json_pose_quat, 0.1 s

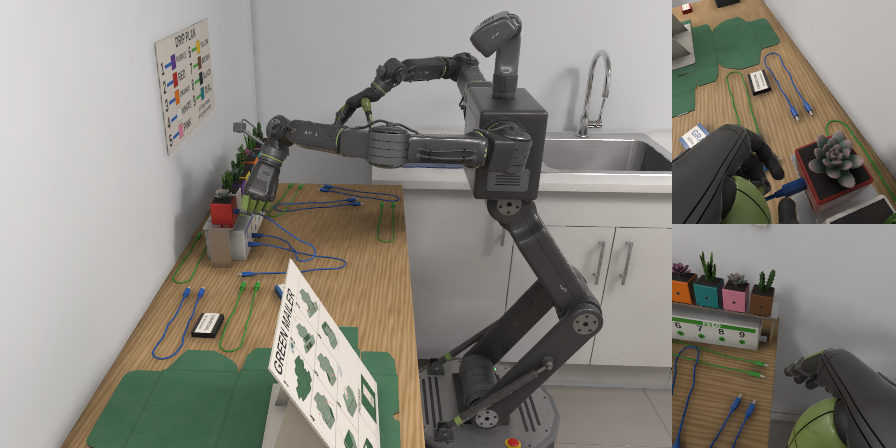R 430 -299 198, 11 41 -90, 96 -27 0, 96, tips 15 -12 123, 21 106 124, 4 106 125, -13 107 122, -28 104 102. L 687 264 139, 42 -19 -89, -1 -98 20, 9, tips 17 -30 106, 18 -64 108, 6 -44 74, -10 -41 65, -21 -40 59. Base. Camera 357 1709 764, 6 -91 -41, -100 -6 -1
{"right": {"position": [0.430, -0.299, 0.198], "rotation": [0.132, -0.777, -0.590, -0.174], "gripper": 0.096, "thumb": [0.015, -0.012, 0.123], "index": [0.021, 0.106, 0.124], "middle": [0.004, 0.106, 0.125], "ring": [-0.013, 0.107, 0.122], "little": [-0.028, 0.104, 0.102]}, "left": {"position": [0.687, 0.264, 0.139], "rotation": [0.100, 0.971, 0.016, 0.217], "gripper": 0.009, "thumb": [0.017, -0.030, 0.106], "index": [0.018, -0.064, 0.108], "middle": [0.006, -0.044, 0.074], "ring": [-0.010, -0.041, 0.065], "little": [-0.021, -0.040, 0.059]}, "base": [0.000, 0.000, 0.000]}

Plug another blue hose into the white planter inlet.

{"left": {"position": [0.686, 0.264, 0.138], "gripper": 0.010, "index": [0.018, -0.064, 0.107]}}
